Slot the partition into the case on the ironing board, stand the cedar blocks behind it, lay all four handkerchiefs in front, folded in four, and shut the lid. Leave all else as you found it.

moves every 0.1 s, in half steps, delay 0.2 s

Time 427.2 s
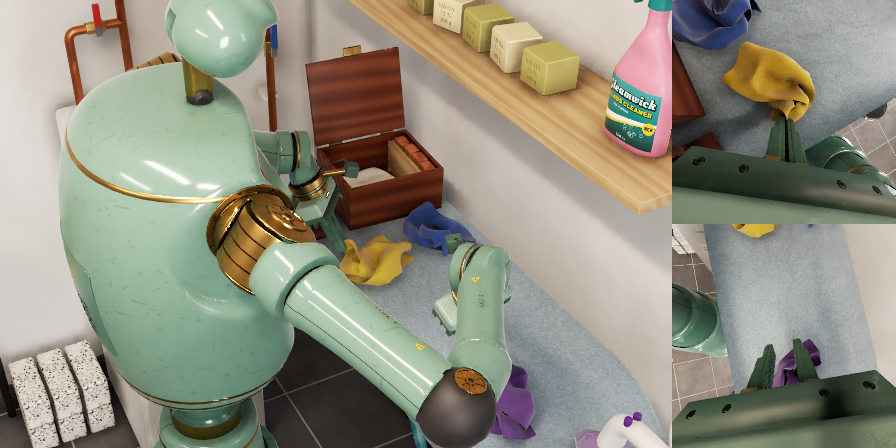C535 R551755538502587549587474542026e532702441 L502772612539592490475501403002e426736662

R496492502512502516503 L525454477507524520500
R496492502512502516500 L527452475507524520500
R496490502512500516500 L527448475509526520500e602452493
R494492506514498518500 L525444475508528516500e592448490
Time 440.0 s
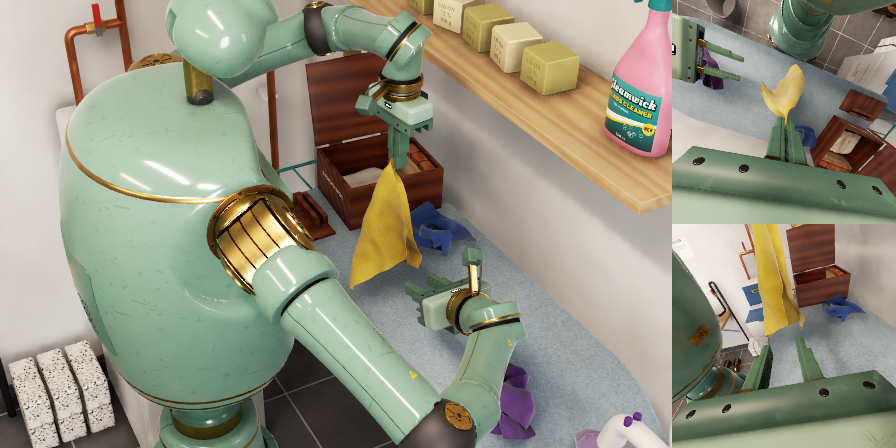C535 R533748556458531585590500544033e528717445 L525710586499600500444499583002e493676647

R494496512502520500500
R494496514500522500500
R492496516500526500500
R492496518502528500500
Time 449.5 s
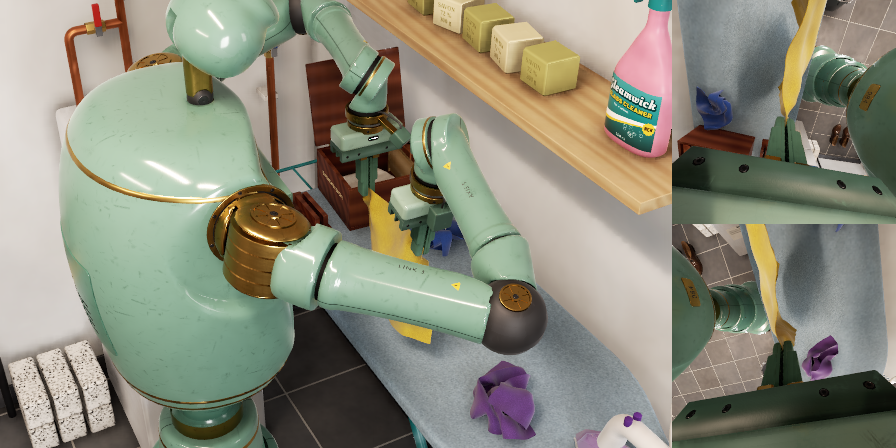C535 R532726548492598517591500541002e551694471 L513726590500600500409500459002e484670657

hold
hold
hold
hold
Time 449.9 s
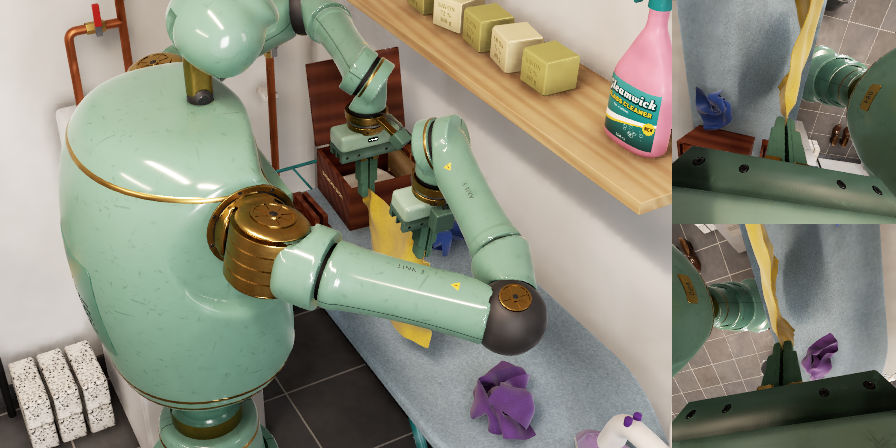C535 R532726547493598516591500541002e551693471 L512726590500600500409500459002e484671657

hold
hold
hold
hold
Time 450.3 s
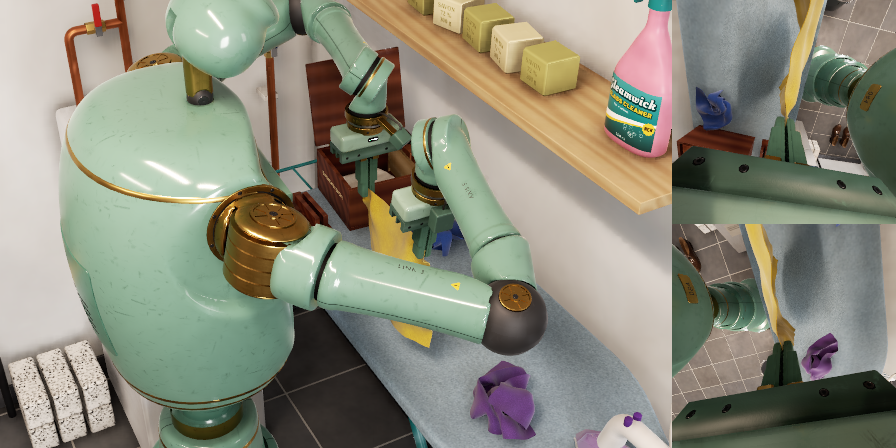C535 R532726547493598516591500541002e551693471 L512726590500600500409500459002e484671657

hold
hold
hold
hold
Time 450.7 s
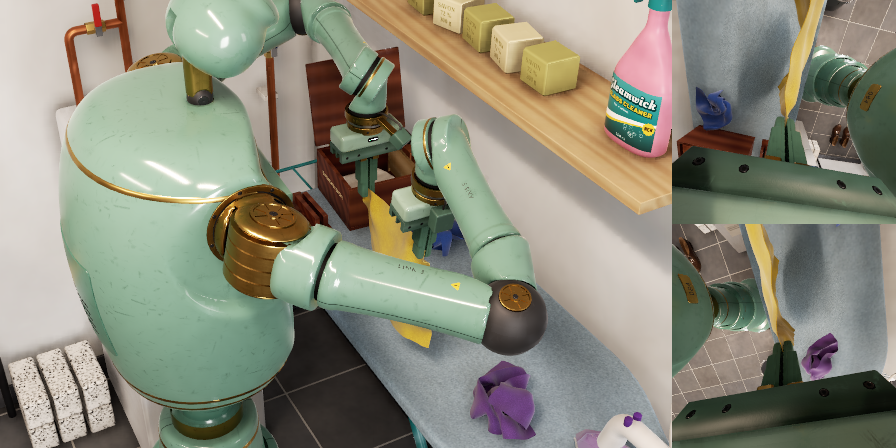C535 R532726547493598516591500541002e551693471 L512726590500600500409500459002e484671657

hold
hold
hold
hold
hold
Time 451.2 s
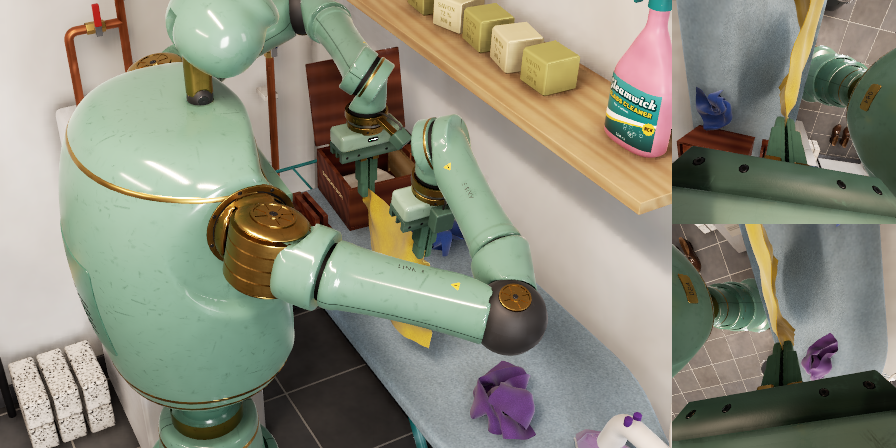C535 R532726547493598516591500541002e551693471 L512726590500600500409500459002e484671657

R506510500502498498500 L504510502
R510520500502498496500 L508520504502500498500
R514526502502500496500 L512526506
R516526504502500496500 L514526506502500496500
R520522505502500494500 L518524510502500494500
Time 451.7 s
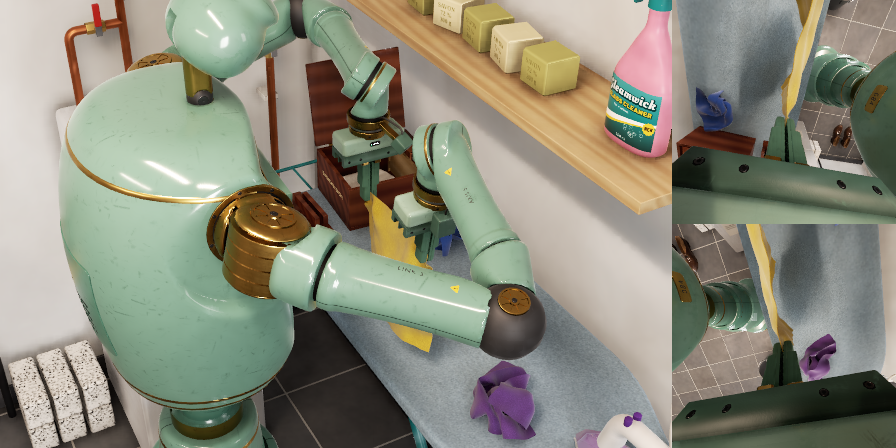C535 R533729547494598517591498541002e550694470 L514729591501600501409501459002e484672657

R526518509504500492500 L524518511504500492500
R532514515504500490500 L532514513504498490500
R536514517506500488500 L536514515504498488500
R539516519506500490500 L538518517504500488500
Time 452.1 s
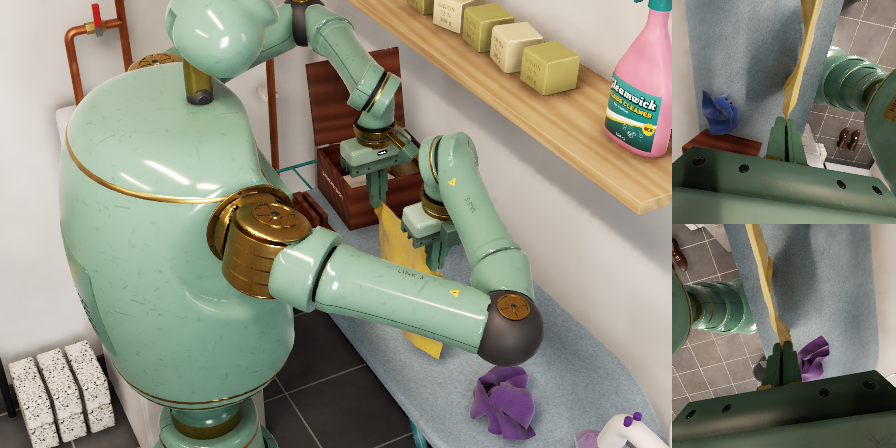C535 R539733549498598519591494541002e550696469 L518734593505600503409506459002e485676657

R538520517504500490500 L541520519504500490500
R541524519504500490500 L543524519506500490500
R541526519506500490500 L543528519504500490500
R541530519 L543530519504500492500e502538498
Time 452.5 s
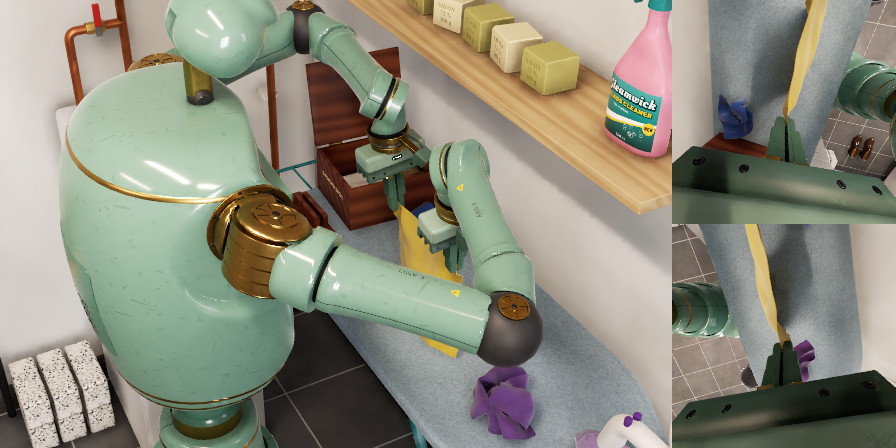C535 R547737553506597522590486541002e550698470 L527738597512599506410513459002e485680657

R541534519502500496500 L541532519
R541536519 L540534517
R541536519 L540536517500500498500
R538536517500500500500 L540536517
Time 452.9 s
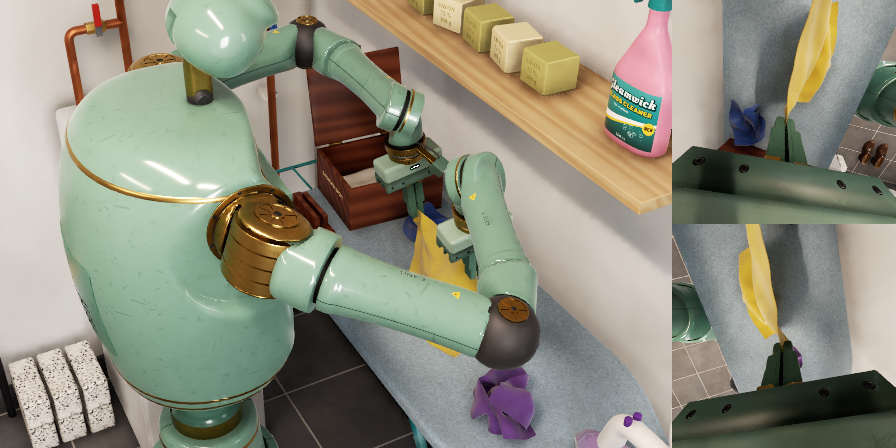C535 R556744557509597523589482541002e550701472 L536745601516598508410518459002e486687656

R538534517500500502500 L540536517498500502500
R538534517498500504500 L538534517496500504500
R536532517498500506500 L538532517496500506500
R534528517496500506500 L536528515496500506500
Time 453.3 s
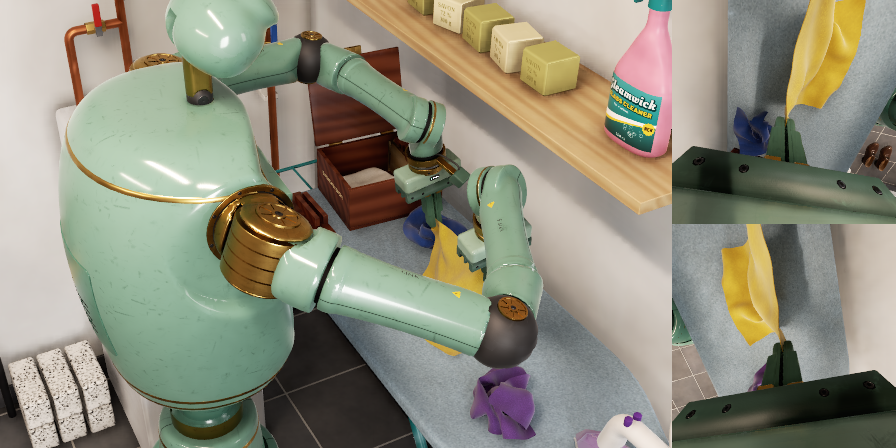C535 R565752561508597523590483541002e550704476 L545753605514599507410516459002e487694654

R534526515496500506500 L534526513496500506500
R532520515498500506500 L534520515496500504500
R532516515498500506500 L532518515496500506500
R530514513496500506500 L530514513498500506500
